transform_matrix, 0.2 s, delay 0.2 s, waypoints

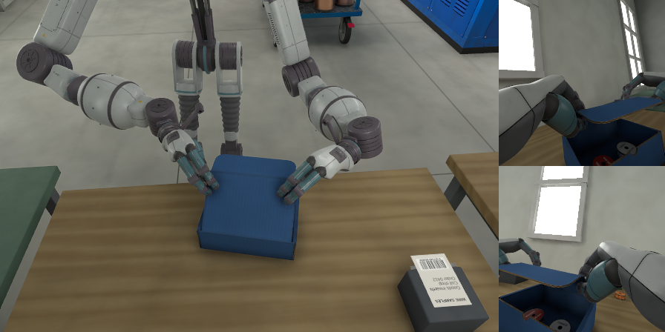R 653 151 946, 49 63 -60, 74 6 67, 0, tips 21 50 151, 29 70 152, 6 70 154. L 665 331 946, 39 -69 -61, -72 18 -67, 1, tips 20 -47 152, 29 -69 153, 6 -68 153. Base. Camera 1181 303 1542, -71 -8 -70, -10 99 -1
right matrix: -0.454 0.744 0.491 0.653 0.776 0.060 0.627 0.151 0.437 0.666 -0.605 0.946; gripper: 0.000; thumb: 0.021 0.050 0.151; index: 0.029 0.070 0.152; middle: 0.006 0.070 0.154
left matrix: -0.569 -0.724 0.391 0.665 -0.701 0.177 -0.691 0.331 0.431 -0.667 -0.608 0.946; gripper: 0.001; thumb: 0.020 -0.047 0.152; index: 0.029 -0.069 0.153; middle: 0.006 -0.068 0.153
base: 0.000 0.000 0.000

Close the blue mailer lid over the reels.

right matrix: -0.454 0.743 0.491 0.654 0.775 0.057 0.630 0.153 0.440 0.666 -0.602 0.943; gripper: 0.001; thumb: 0.022 0.049 0.151; index: 0.029 0.071 0.152; middle: 0.006 0.071 0.154
left matrix: -0.571 -0.724 0.387 0.664 -0.699 0.181 -0.692 0.329 0.431 -0.666 -0.609 0.941; gripper: 0.000; thumb: 0.022 -0.065 0.145; index: 0.029 -0.056 0.148; middle: 0.007 -0.059 0.148
